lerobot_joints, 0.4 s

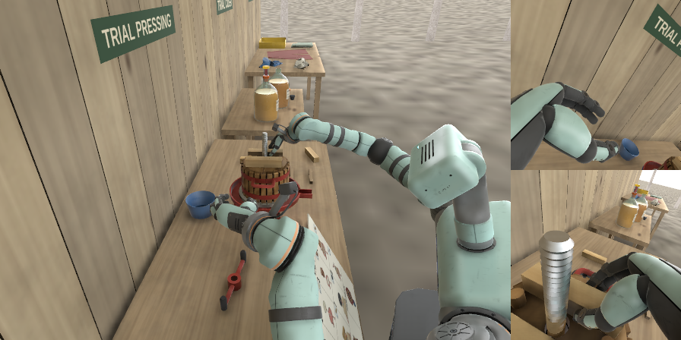R joints 92 73 -47 81 80 -103 137, 728 -394 261, 51 18 -84, 35 -94 1, 25, tips 14 18 105, 21 56 106, 6 56 106. L joints 76 81 -9 116 97 -68 126, 571 183 441, 32 -90 -29, -94 -34 0, 34, tips 13 -15 105, 20 -62 105, 6 -63 105. Torso joints 98. Base. Camera 308 669 816, 37 -79 -48, -91 -41 -2
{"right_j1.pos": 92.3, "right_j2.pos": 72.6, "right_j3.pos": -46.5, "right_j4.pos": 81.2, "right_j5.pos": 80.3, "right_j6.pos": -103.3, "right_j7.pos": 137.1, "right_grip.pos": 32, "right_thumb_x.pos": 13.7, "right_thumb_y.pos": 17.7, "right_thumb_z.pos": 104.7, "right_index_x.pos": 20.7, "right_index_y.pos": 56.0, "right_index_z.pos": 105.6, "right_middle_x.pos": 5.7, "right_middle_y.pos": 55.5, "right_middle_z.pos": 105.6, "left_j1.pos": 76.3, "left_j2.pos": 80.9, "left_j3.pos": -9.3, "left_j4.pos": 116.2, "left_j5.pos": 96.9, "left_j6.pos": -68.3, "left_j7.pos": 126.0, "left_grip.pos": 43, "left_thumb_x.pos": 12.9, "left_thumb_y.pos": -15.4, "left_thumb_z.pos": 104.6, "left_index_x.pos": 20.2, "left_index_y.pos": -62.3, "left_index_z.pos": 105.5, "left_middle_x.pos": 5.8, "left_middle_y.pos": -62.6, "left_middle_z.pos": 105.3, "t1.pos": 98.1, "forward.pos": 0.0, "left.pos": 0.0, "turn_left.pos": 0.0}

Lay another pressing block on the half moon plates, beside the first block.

{"right_j1.pos": 92.7, "right_j2.pos": 72.6, "right_j3.pos": -46.4, "right_j4.pos": 81.0, "right_j5.pos": 80.6, "right_j6.pos": -103.7, "right_j7.pos": 137.0, "right_grip.pos": 39, "right_thumb_x.pos": 13.6, "right_thumb_y.pos": 14.2, "right_thumb_z.pos": 104.4, "right_index_x.pos": 20.8, "right_index_y.pos": 59.5, "right_index_z.pos": 105.6, "right_middle_x.pos": 5.8, "right_middle_y.pos": 59.1, "right_middle_z.pos": 105.3, "left_j1.pos": 76.9, "left_j2.pos": 81.0, "left_j3.pos": -9.4, "left_j4.pos": 116.0, "left_j5.pos": 97.4, "left_j6.pos": -68.5, "left_j7.pos": 126.0, "left_grip.pos": 43, "left_thumb_x.pos": 13.0, "left_thumb_y.pos": -15.5, "left_thumb_z.pos": 104.6, "left_index_x.pos": 20.4, "left_index_y.pos": -62.6, "left_index_z.pos": 105.6, "left_middle_x.pos": 5.8, "left_middle_y.pos": -62.5, "left_middle_z.pos": 105.4, "t1.pos": 98.1, "forward.pos": 0.0, "left.pos": 0.0, "turn_left.pos": 0.0}
